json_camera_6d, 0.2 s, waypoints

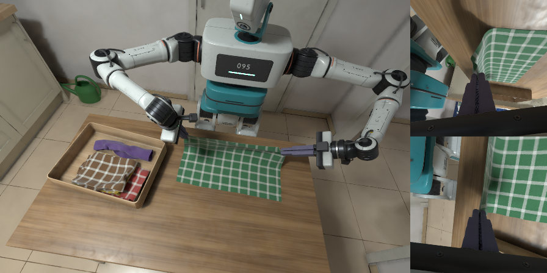R -84 -5 840, 18 26 95, -17 96 -23, 2. L 317 61 830, -78 9 62, -19 92 -36, 3. Base. Camera 800, 6 -59 -80
{"right": {"position": [-0.084, -0.005, 0.840], "rotation": [0.968, 0.123, -0.220, -0.175, 0.956, -0.234], "gripper": 0.002}, "left": {"position": [0.317, 0.061, 0.830], "rotation": [0.602, 0.393, 0.695, -0.186, 0.916, -0.356], "gripper": 0.003}, "base": [0.000, 0.000, 0.000]}

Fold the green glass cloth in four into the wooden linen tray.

{"right": {"position": [-0.087, 0.012, 0.831], "rotation": [0.968, 0.127, -0.218, -0.176, 0.959, -0.222], "gripper": 0.000}, "left": {"position": [0.315, 0.076, 0.822], "rotation": [0.612, 0.388, 0.690, -0.183, 0.917, -0.354], "gripper": 0.000}, "base": [0.000, 0.000, 0.000]}
